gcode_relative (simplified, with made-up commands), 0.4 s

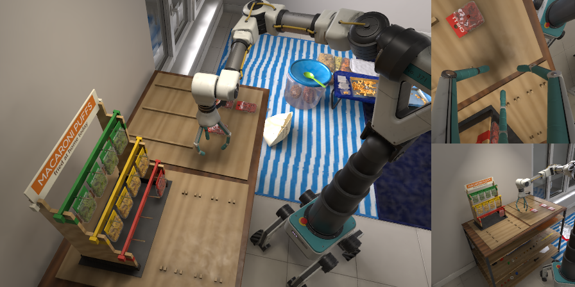R 446 -383 120, -7 7 -100, 26 96 5, 75, tips 0 -43 199, 38 22 199, -38 22 199. Base. Camera 844 189 1020, -37 -50 -79, -83 55 4

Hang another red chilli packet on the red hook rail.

G91 G1 X-61.5 Y-63.1 Z5.7 A11.0 B10.5 C0.8 S75.0
